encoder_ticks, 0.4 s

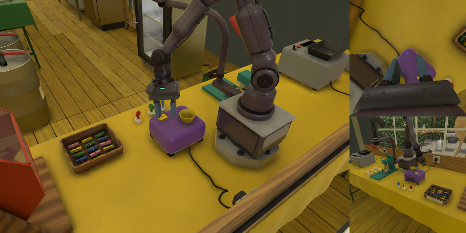R joints 50 22 10 124 28 46 71, 277 -144 186, 16 39 -91, 74 -65 -15, 38. Camera 649 398 708, -47 -62 -63, -81 58 3
2614,2300,2161,3458,2368,2572,2857,38

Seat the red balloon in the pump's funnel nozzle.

2579,2375,2036,3303,2243,2582,2998,38
